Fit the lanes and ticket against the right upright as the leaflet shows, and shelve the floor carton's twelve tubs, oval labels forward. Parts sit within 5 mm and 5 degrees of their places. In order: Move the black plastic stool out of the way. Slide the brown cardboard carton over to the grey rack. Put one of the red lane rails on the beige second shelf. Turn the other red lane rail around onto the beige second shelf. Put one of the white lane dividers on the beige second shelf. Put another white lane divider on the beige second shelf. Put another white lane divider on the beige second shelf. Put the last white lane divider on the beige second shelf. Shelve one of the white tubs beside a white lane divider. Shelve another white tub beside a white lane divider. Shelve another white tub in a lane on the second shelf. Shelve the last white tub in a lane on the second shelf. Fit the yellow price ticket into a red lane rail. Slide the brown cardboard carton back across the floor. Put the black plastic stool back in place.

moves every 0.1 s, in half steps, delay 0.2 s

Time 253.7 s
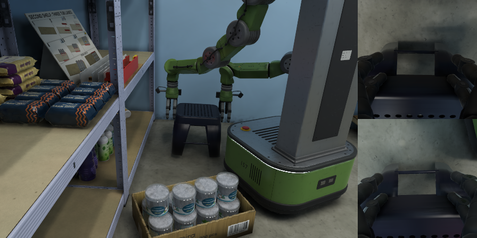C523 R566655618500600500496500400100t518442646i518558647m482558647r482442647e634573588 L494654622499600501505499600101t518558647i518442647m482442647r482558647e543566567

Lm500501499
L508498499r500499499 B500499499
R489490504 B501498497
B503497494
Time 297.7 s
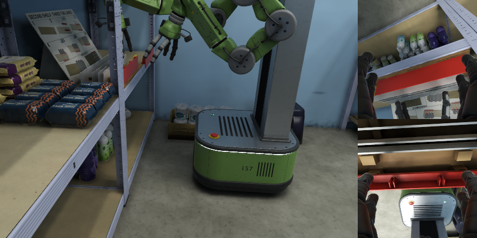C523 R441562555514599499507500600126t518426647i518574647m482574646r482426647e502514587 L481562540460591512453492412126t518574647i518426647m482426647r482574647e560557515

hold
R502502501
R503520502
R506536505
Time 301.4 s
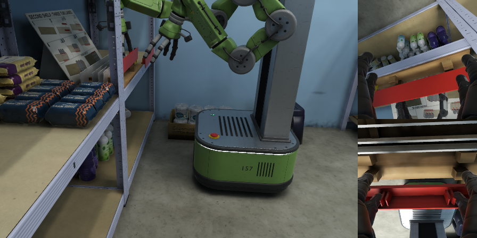C523 R442563557512599498507501600126t518426647i518574647m482566647r482434647e504516588 L481562540460591513453492412126t518574647i518426647m482426647r482574647e560557514

R509496621485550526500e568560576 Le500498500
R507498625484560521500
R501498615485566513500
R496498603486570505500
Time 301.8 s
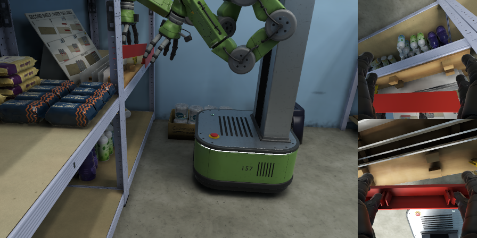C523 R443557576493599489531513594126t518426647i518574647m482566647r482434647e516525601 L481562540460591513453492412126t518574647i518426647m482426647r482574647e560557514

R491498589486570499500
R490498581486570495500
R490498578486570495500
R491496577486570495500
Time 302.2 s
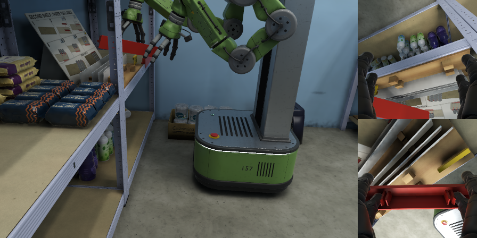C523 R441557598480597484571525565126t518426647i518574647m482566647r482434647e521533612 L481562540460591513453492412126t518574647i518426647m482426647r482574647e560557514

R489496575485570493500
R489494575484570495500e493498528
R491496574484570495500e498494529
R491496574484568495500
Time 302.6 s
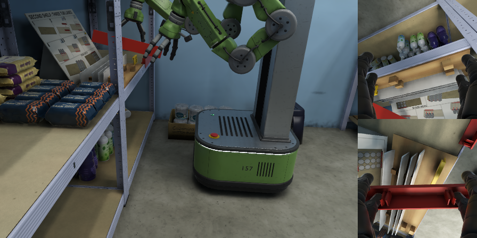C523 R438557615477596485595526518126t518426647i518574647m482566647r482434647e519536618 L481562540460591513453492412126t518574647i518426647m482426647r482574647e560557514

R489496575482568496500
R488496577482570496500
R487498576481568495500
R485500575482568494500
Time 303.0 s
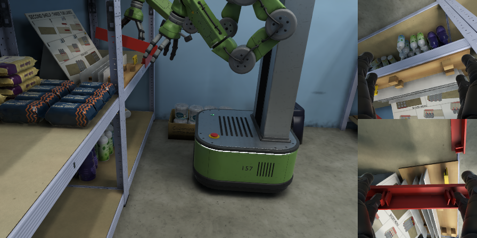C523 R436556631473595485592521465126t518426647i518574647m482566647r482434647e517536625 L481562540460591513453492412126t518574647i518426647m482426647r482574647e560557514

R479506575485570491500
R475512574486570489500
R467522575490568487500
R459530575494568485500
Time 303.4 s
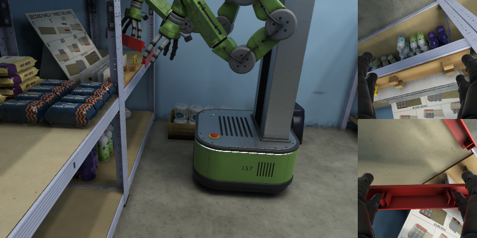C523 R432557647472595487563508423126t518426647i518574647m482566647r482434647e512536633 L481562540460591512453492412126t518574647i518426647m482426647r482574647e560557514

R454536568498562483500
R453538560502556484500
R460532545505542486500
R469524529506530492500
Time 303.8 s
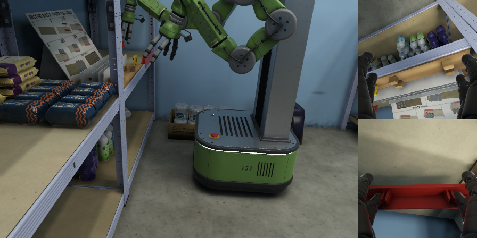C523 R423564663479598494519498402126t518426647i518574647m482566647r482434647e502533640 L481562540460591512453491412126t518574647i518426647m482426647r482574647e560557514

R483510515505516496500
R495502504
hold
hold
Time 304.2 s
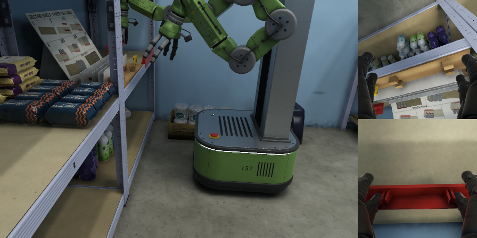C523 R417570671487599500494499400126t518426647i518574647m482566647r482434647e494526643 L481562540460591512453491412126t518574647i518426647m482426647r482574647e560557514

hold
hold
hold
R500496497
hold
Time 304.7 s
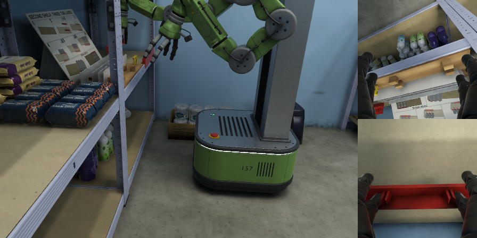C523 R417570671486599501495500400126t518426647i518574647m482566647r482434647e494527642 L481562540460591512453491412126t518574647i518426647m482426647r482574647e560557514

hold
hold
B502500500
B510500500
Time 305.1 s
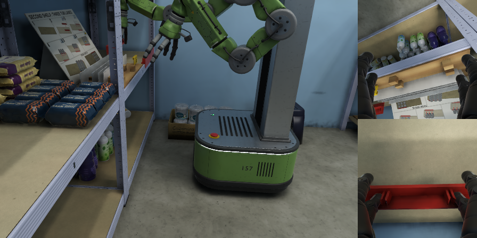C523 R416570671486599501495500400126t518426647i518574647m482566647r482434647e494527642 L481562540460591512453491412126t518574647i518426647m482426647r482574647e560557514

B522501500
B535501500
R497502498 B545501500
B552501500
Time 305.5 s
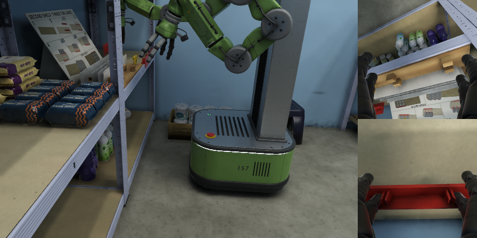C523 R411569671486599501495500400126t518426647i518574647m482566647r482434647e490526643 L476561540460591512453491412126t518574647i518426647m482426647r482574647e556557515

B556501500
B556501499
B553502499
B546502500
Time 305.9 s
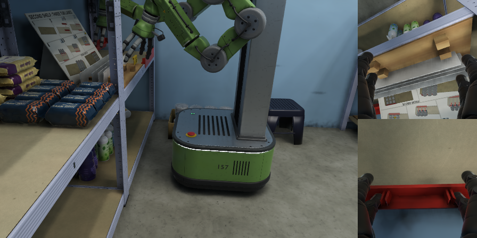C523 R388570672486599501495500400126t518426647i518574647m482566647r482434647e469527644 L453562542460591512453492412126t518574647i518426647m482426647r482574647e535557516

B537501500
B525500500
B512500500
hold
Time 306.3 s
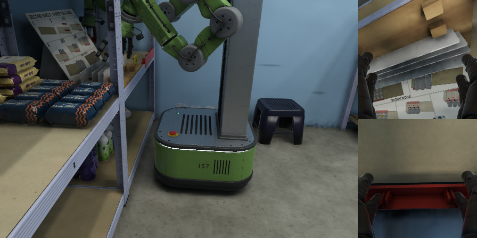C523 R369570673487599501494500400126t518426647i518574647m482566647r482434647e449527645 L434562542460591513453492412126t518574647i518426647m482426647r482574647e515557517

hold
hold
hold
hold
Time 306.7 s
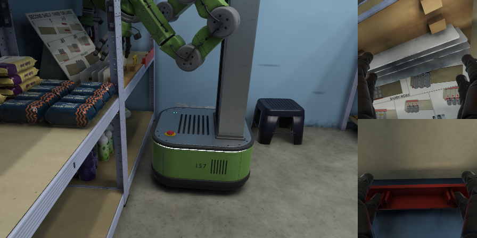C523 R368569674486599501494500400126t518426647i518574647m482566647r482434647e446527645 L433561543460591513453491412126t518574647i518426647m482426647r482574647e512557517

hold
hold
R495518506501500508500
R487538513502502517500
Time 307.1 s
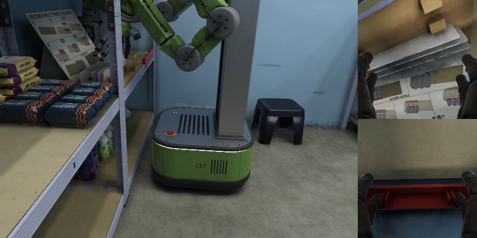C523 R368570673486599501495500400126t518426647i518574647m482566647r482434647e446527645 L433562543460591512453491412126t518574647i518426647m482426647r482574647e512557517

R490544510
R496536505501500506500
R502530501
R503526500
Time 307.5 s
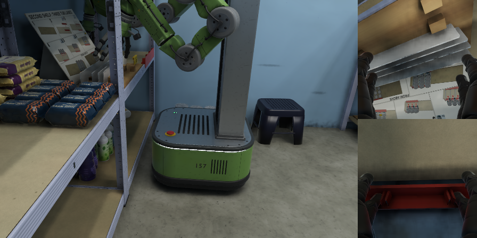C523 R366577675480598502494500400126t518426647i518574647m482566647r482434647e448532645 L433562543460591512453491412126t518574647i518426647m482426647r482574647e512557517

R503516502
R505510504
R505506504
R504506501
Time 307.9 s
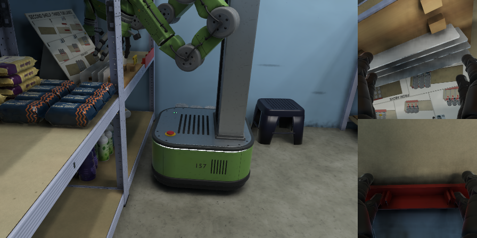C523 R366583676479598502494500400126t518426647i518574647m482566647r482434647e449535645 L433562543460591512453491412126t518574647i518426647m482426647r482574647e512557517

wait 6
R503496500
hold
R502496501
hold
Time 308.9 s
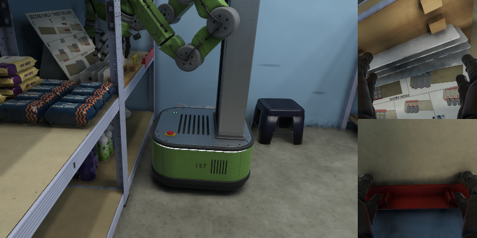C523 R367584676479598502494500400126t518426647i518574647m482566647r482434647e450536645 L433562543460591512453491412126t518574647i518426647m482426647r482574647e512557517

hold
Rm500505500r500495500
Rm500504500
Rm500504500r500494499
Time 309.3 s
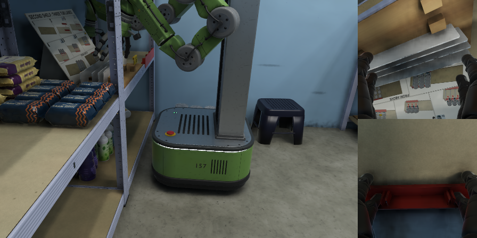C523 R367584677479598502494500400126t518426647i518574647m482566647r482434647e450536645 L433562543460591512453491412126t518574647i518426647m482426647r482574647e512557517

R501500498m500506499r500493498
Rm500507498r500492498
Rm500507498r500493498
R503498500m500507498r500495498
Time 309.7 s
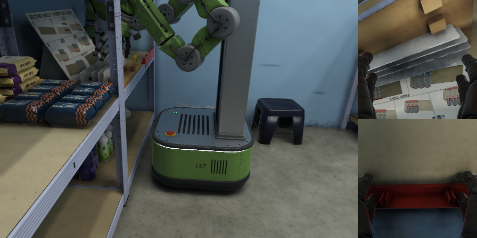C523 R367584677479598502494500400126t518426647i518574647m482573646r482426646e450536645 L433562543460591512453491412126t518574647i518426647m482426647r482574647e512557517

hold
hold
hold
R501460498t500505500i500494500m500488503r500512503
R506424495t500511500i500489500m500482503r500517503
